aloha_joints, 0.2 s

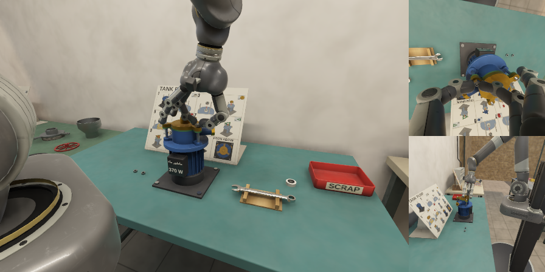R joints 10 6 15 125 3 57 -135, 464 99 204, 1 26 -97, -39 89 23, 6, tips 0 -16 157, 30 94 176, 0 13 161, -30 94 176. Torso joints 732. Camera 104 -285 371, 66 66 -36, 70 -71 -2
[0.176, 0.105, 0.257, 2.180, 0.045, 0.993, -2.355, 0.04, 0.000, -0.016, 0.157, 0.030, 0.094, 0.176, 0.000, 0.013, 0.161, -0.030, 0.094, 0.176, 0.732]

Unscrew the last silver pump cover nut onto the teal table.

[0.170, 0.105, 0.248, 2.184, 0.054, 0.988, -2.254, 0.09, 0.000, -0.020, 0.157, 0.030, 0.094, 0.176, 0.000, 0.017, 0.161, -0.030, 0.094, 0.176, 0.732]
